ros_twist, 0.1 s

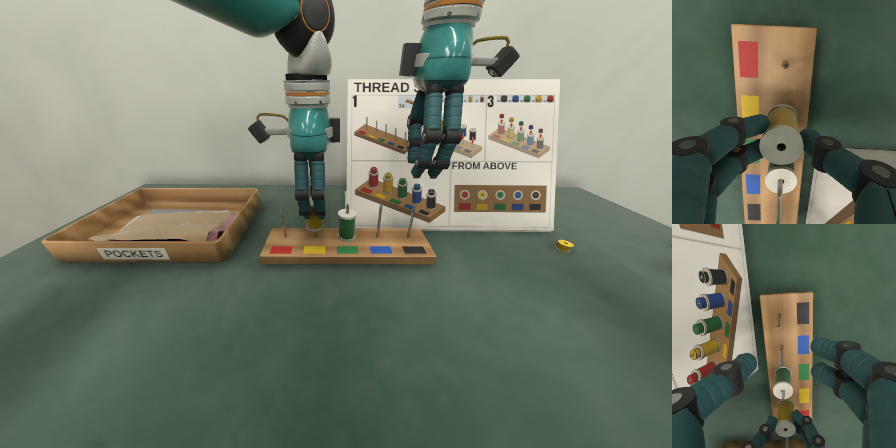R 531 -100 164, 1 1 -100, -100 -5 -1, 44, tips 0 -31 146, 12 30 147, -12 30 147. L 532 58 86, 0 -1 -100, 100 4 0, 22, tips 0 20 145, 12 -20 146, -12 -19 147. Base. Head 3 32. Camera 198 5 258, 85 5 -53, 5 -100 0

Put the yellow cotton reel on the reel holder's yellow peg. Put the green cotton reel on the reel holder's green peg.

right_twist: {linear: {x: 0.000, y: 0.000, z: 0.000}, angular: {x: 0.00, y: 0.00, z: 0.00}}
right_gripper: {position: 0.044}
right_thumb: {thumb_x: 0.000, thumb_y: 0.000, thumb_z: 0.000}
right_index: {index_x: 0.000, index_y: 0.000, index_z: 0.000}
right_middle: {middle_x: 0.000, middle_y: 0.000, middle_z: 0.000}
left_twist: {linear: {x: -0.001, y: 0.000, z: -0.049}, angular: {x: 0.00, y: 0.00, z: 0.00}}
left_gripper: {position: 0.008}
left_thumb: {thumb_x: 0.000, thumb_y: 0.000, thumb_z: 0.000}
left_index: {index_x: 0.000, index_y: 0.000, index_z: 0.000}
left_middle: {middle_x: 0.000, middle_y: 0.000, middle_z: 0.000}
cmd_vel: {linear: {x: 0.000, y: 0.000}, angular: {z: 0.00}}
head: {pan: 0.00, tilt: 0.00}
